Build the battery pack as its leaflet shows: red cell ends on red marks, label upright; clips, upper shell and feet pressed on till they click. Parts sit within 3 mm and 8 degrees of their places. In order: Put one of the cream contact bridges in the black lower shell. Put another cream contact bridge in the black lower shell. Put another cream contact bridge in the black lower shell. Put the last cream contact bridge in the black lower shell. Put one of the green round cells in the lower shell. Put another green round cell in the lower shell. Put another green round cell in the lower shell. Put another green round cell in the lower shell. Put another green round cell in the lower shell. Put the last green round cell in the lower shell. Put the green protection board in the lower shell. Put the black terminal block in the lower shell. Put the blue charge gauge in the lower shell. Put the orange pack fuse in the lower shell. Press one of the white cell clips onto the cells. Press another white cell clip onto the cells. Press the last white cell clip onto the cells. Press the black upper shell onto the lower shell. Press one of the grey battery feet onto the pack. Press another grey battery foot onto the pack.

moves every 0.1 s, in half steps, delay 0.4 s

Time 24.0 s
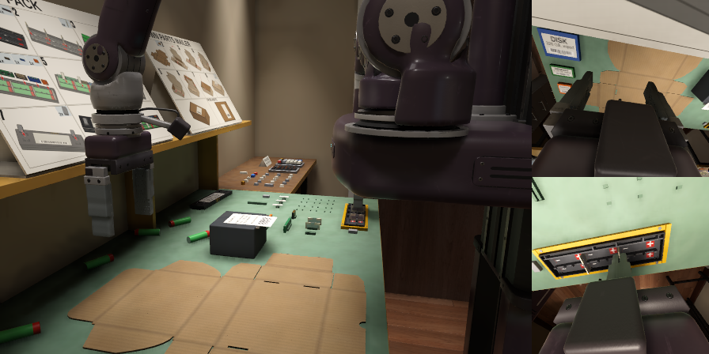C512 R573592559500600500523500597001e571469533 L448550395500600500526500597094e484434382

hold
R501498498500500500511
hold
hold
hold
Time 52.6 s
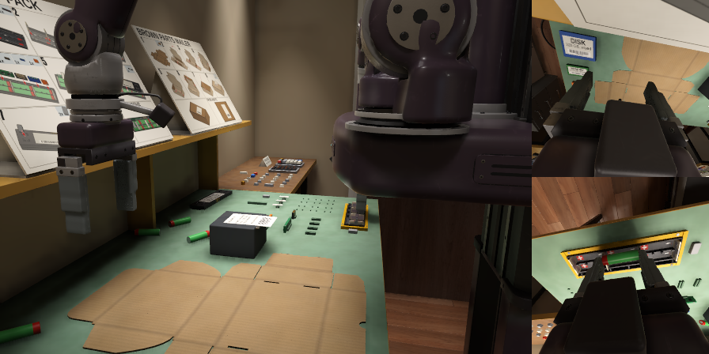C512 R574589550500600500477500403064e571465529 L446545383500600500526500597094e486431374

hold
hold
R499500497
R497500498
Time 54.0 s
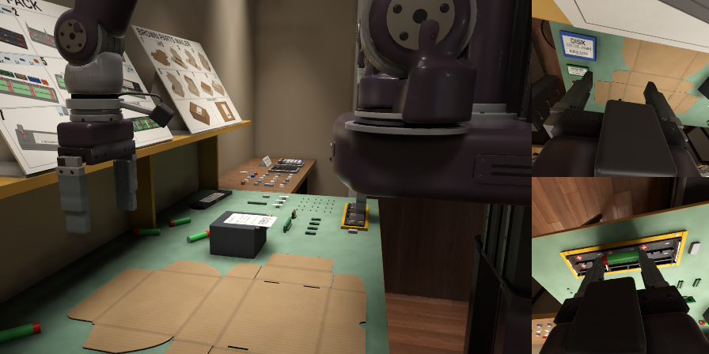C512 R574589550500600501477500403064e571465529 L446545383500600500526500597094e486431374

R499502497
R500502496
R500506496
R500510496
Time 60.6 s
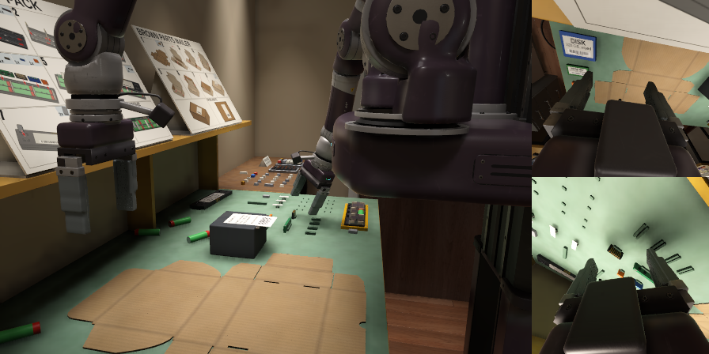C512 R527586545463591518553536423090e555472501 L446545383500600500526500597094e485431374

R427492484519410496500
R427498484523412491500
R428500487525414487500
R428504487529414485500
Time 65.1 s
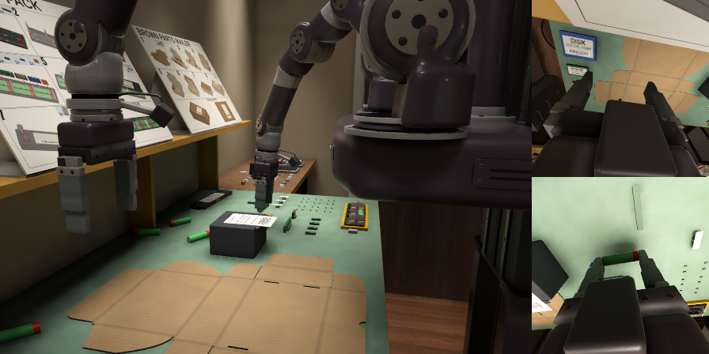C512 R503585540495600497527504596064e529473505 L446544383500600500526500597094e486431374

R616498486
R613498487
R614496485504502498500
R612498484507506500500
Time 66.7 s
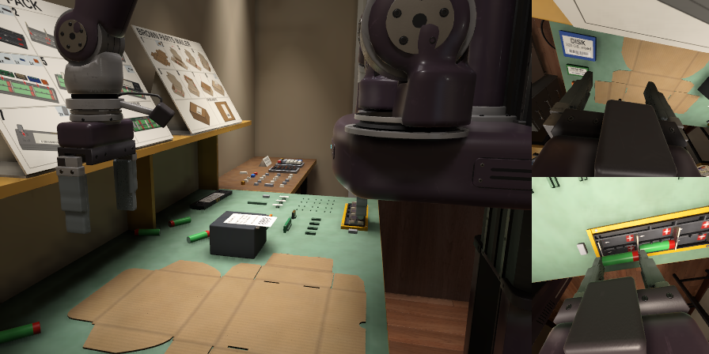C512 R570587533500600500523500597064e567466506 L446545383500600500526500597094e485431374

R500508500
R501510498
R501508498
R501506498
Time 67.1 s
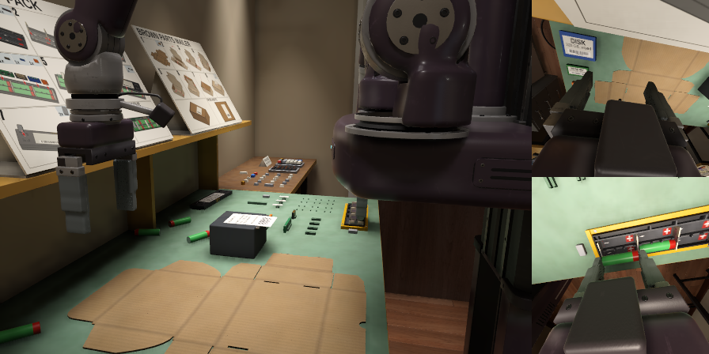C512 R570588533500600500524500597064e568466506 L446545383500600500526500597094e485431374

R501506498
R501504498
hold
R501498498
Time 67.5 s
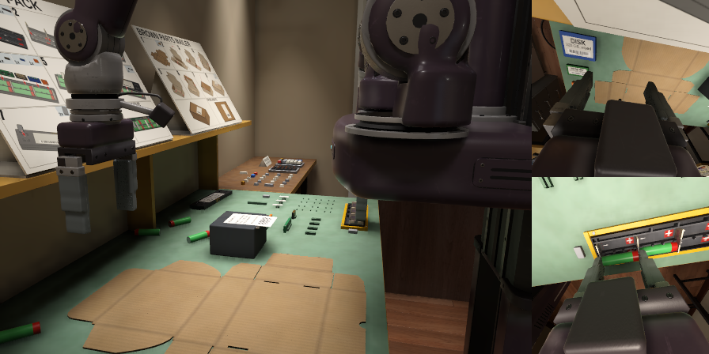C512 R570591533500600500523500597064e568468507 L446545383500600500526500597094e485431374

hold
hold
hold
hold
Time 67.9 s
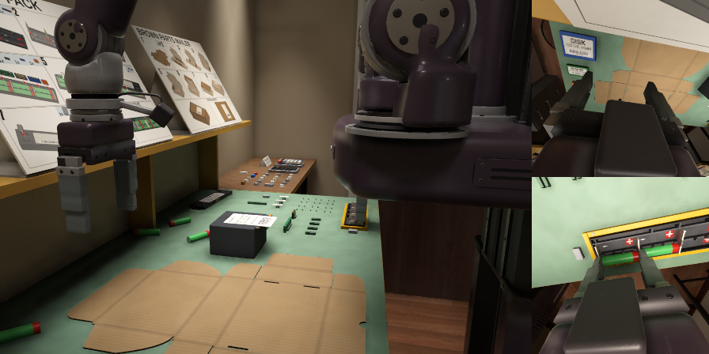C512 R570592534500600500523500597064e568469508 L446545383500600500526500597094e485431374

R501498498500500500510
R501498498500500500508
hold
hold
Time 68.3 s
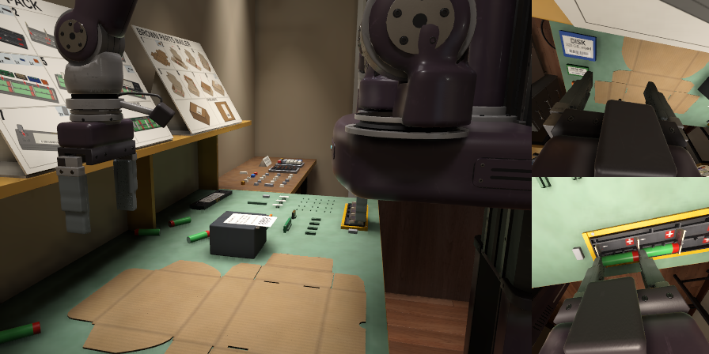C512 R570592533500600500523500597064e568469508 L446545383500600500526500597094e485431374

hold
hold
R494496498498496499500
R476486501498486496500
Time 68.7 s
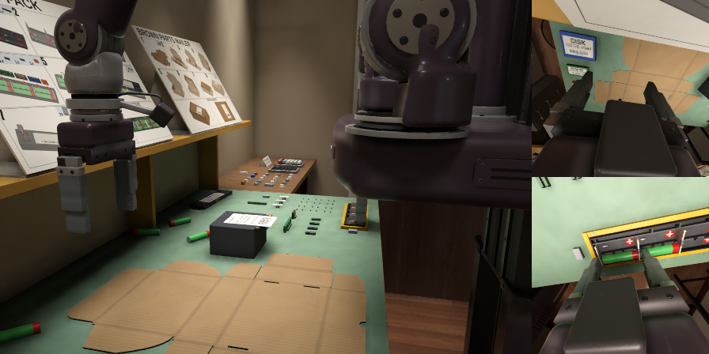C512 R570592533500600500523500597074e568469508 L446545383500600500526500597094e485431374

R452480505495472492518e456490495 Le500498500
R419480505491454487500e429496495 Le500498500
R395484504490440482500
R384488504494432480500
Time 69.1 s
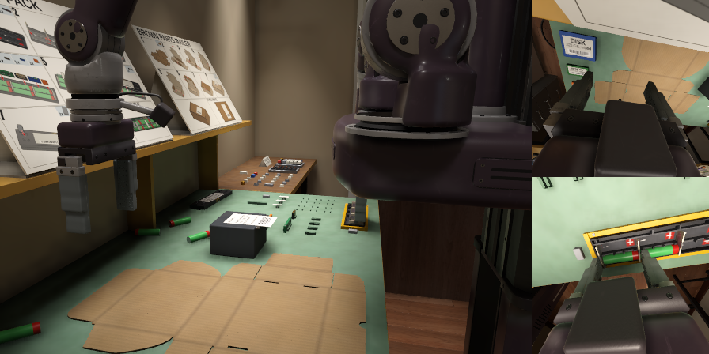C512 R569591534500600499521501598072e567469508 L446545383500600500526500597094e485431374

R383492501500430478500
R383494496506428480500
R385496495510428480500
R383496496513428484500
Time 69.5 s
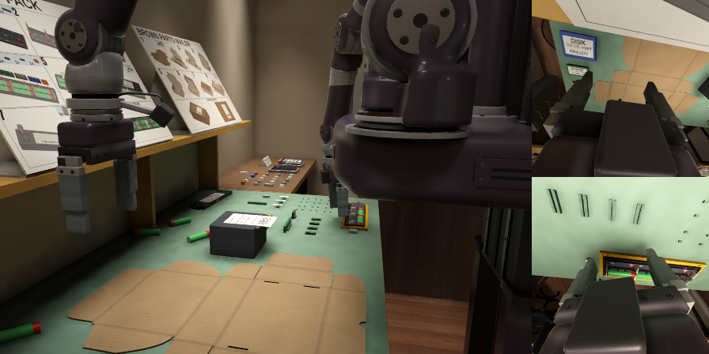C512 R551588535512599496486505599090e554468507 L446545383500600500526500597094e485431374

R382498495516428486500
R382500495518428490500
R384500492520428494500
R384500492518430497500
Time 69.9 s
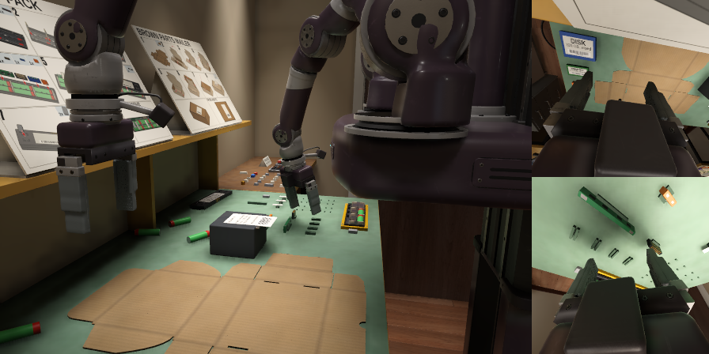C512 R527587535527596511440508580090e534471501 L445545383500600500526500597094e485431374

R384502492518432502500
R385504490517436504500
R384502487515436507500
R385500486513438509500
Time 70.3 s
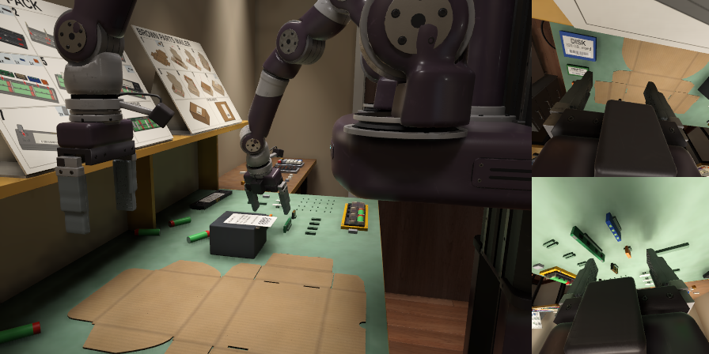C512 R503587534521591536409505541090e520475491 L445545383500600500526500597094e486431374

R386502481512438510500
R388502478513436509500
R390498475516434508500
R397492472520436510500
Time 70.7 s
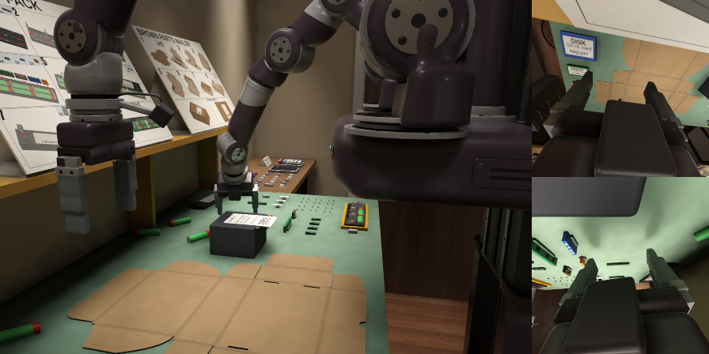C512 R479588532499586551400501496090e514481483 L445545383500600500526500597094e486431374

R412492474517444511500e507538485 Le497500501
R437498488512462508500e499532497 Le497498501
R461504498506478506500e494526506 Le497498501
R484506502502490504500
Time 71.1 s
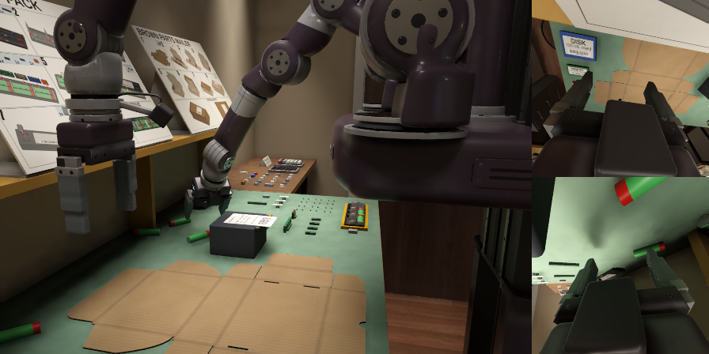C512 R456588528471580553412500453090e512487479 L445545383500600500526500597094e486431374

R496500502
hold
hold
hold
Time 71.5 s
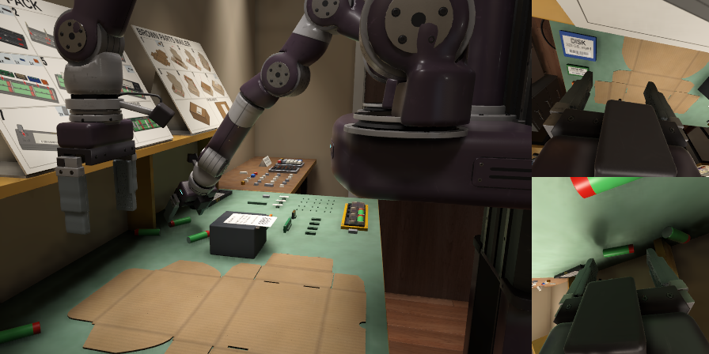C512 R443588526455575549426500433090e512493477 L446545383500600500526500597094e485430374

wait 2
R503500502
hold
R503498499
hold
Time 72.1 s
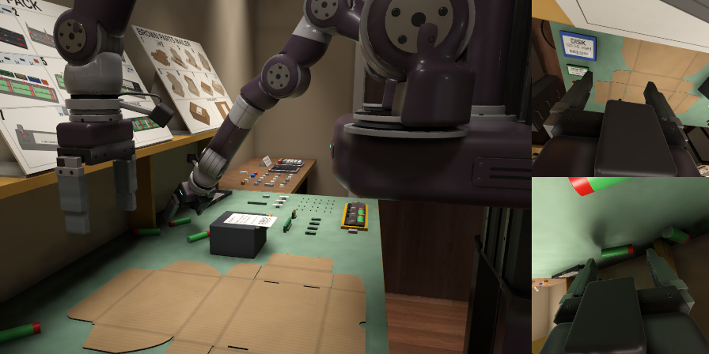C512 R443589526455574549426500432090e512494477 L445545383500600500526500597094e485430374

hold
R499504509
R494516520500500500496
R491524525e481524519 Le497500501
R489524521
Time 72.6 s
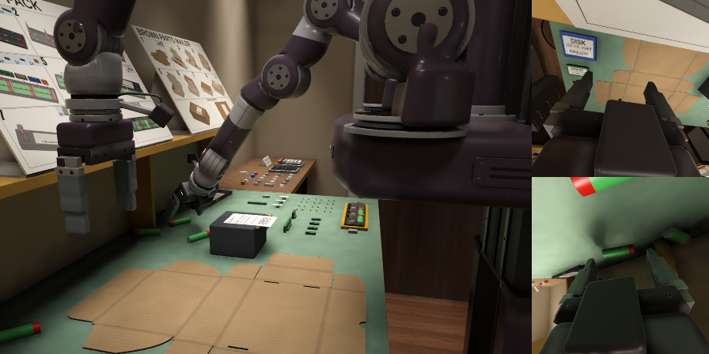C512 R443589526455574549426500432090e512494478 L445545383500600500526500597094e485430374

R492516512
R498506503502500501460
R501498498502500501460
R501496498500500500490
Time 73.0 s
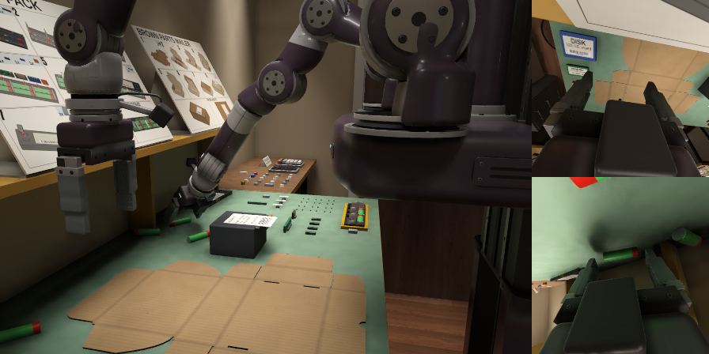C512 R442593530455575549426500433086e510498480 L445545383500600500526500597094e485430374

R500496500500500500490
R500498500500500500490
hold
hold
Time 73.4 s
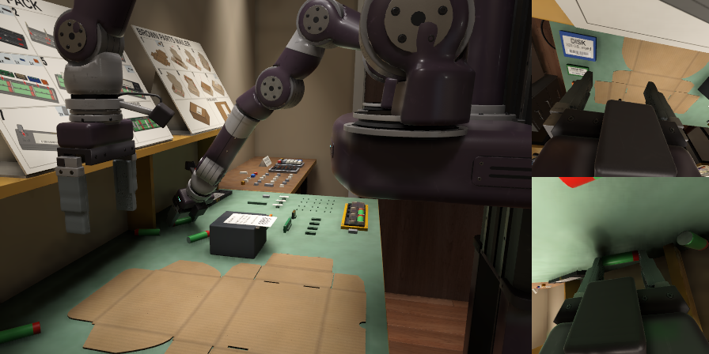C512 R441594531455574550426500433064e509500481 L446545383500600500526500597094e485430374

hold
R503496499
R507482500500502500500
R512464503503506499500
R539462513505520496500
R577478528505540492500
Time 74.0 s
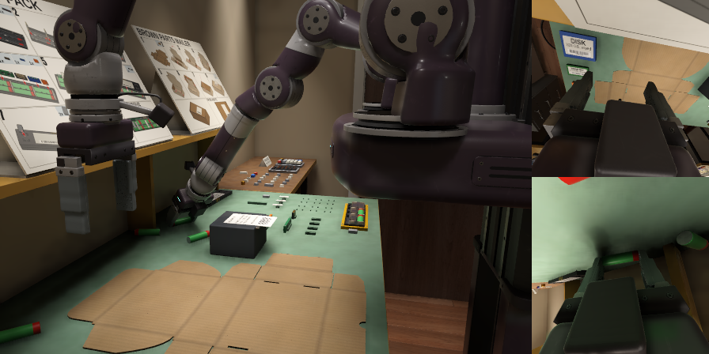C512 R441594531455574549426500433064e509500481 L445545383500600500526500597094e485430374

R602492537499554490500
R608496539491560492500
R609496537487562494500
R612496534484562495500
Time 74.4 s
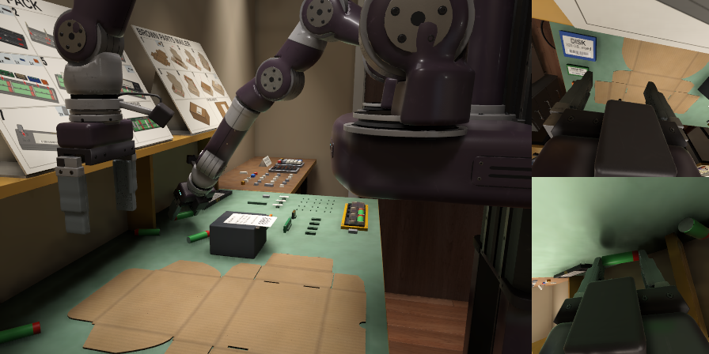C512 R444589532459574553422502437064e509494481 L445545383500600500526500597094e485430374

R613494532482562495500
R613494532482562495500
R612492529482562495500
R613492528482562498500
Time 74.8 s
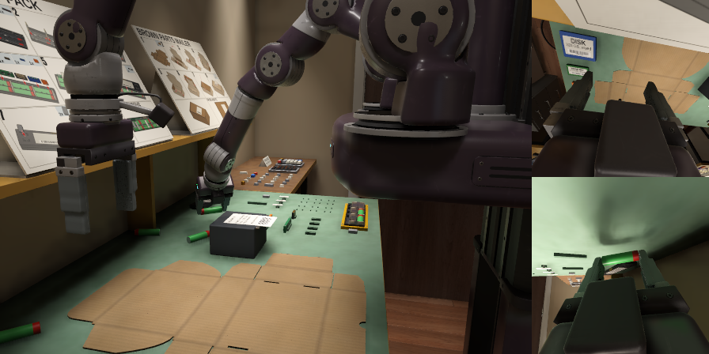C512 R465588540486578561404504472064e509487484 L445545383500600500526500597094e485430374

R613490528483560501500
R614490526482560503500
R614490526481560504500
R614492523482562505500
